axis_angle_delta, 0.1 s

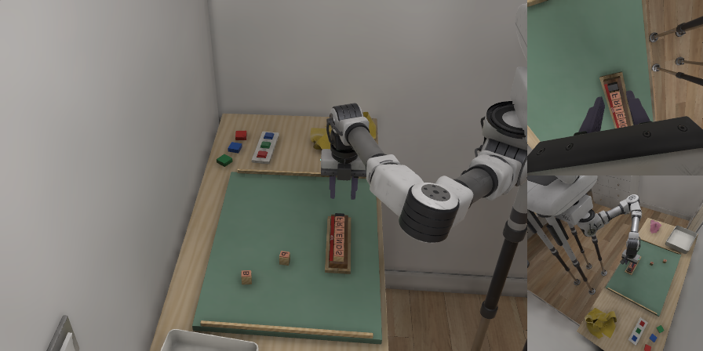R 598 -47 979, -1 0 -100, -100 1 1, 40. Base. Camera 633 1140 1980, 11 -77 -62, -99 -11 -4

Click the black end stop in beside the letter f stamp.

position: -0.6 0.0 3.1; rotation: 0.34 0.92 -0.21 0.2
base: 0.0 0.0 0.0
